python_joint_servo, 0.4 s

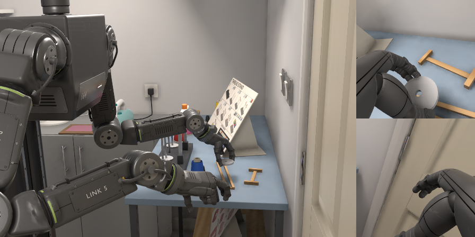R joints -9 41 -25 129 20 -41 38, 410 -112 1034, 21 42 -88, 92 22 32, 68, tips 12 -1 105, 20 80 105, 5 80 105, -8 34 55, -18 33 50. L joints -8 13 24 99 9 -56 41, 444 438 922, 28 -20 -94, -59 -81 0, 49, tips 13 -8 105, 20 -68 105, 5 -71 105, -8 -34 52, -17 -33 47. Torso joints 914. Base. Camera 465 -953 1449, -13 96 -25, 99 13 -3
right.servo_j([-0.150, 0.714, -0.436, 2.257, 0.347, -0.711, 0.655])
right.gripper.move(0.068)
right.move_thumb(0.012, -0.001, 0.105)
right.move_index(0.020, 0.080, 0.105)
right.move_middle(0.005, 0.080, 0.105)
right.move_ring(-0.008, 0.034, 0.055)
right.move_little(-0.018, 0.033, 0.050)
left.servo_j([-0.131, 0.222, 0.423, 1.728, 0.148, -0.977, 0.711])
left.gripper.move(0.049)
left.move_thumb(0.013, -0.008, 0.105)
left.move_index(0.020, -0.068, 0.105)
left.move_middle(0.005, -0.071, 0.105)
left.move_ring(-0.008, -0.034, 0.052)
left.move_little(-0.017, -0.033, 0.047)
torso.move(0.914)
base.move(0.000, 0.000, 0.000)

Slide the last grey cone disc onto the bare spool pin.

right.servo_j([-0.150, 0.714, -0.436, 2.257, 0.345, -0.711, 0.655])
right.move_middle(0.005, 0.081, 0.105)
right.move_little(-0.017, 0.033, 0.050)
left.servo_j([-0.155, 0.359, 0.544, 2.024, 0.317, -1.322, 0.710])
left.gripper.move(0.034)
left.move_thumb(0.013, -0.017, 0.104)
left.move_index(0.019, -0.064, 0.105)
left.move_middle(0.005, -0.065, 0.104)
left.move_ring(-0.008, -0.034, 0.049)
left.move_little(-0.017, -0.033, 0.044)
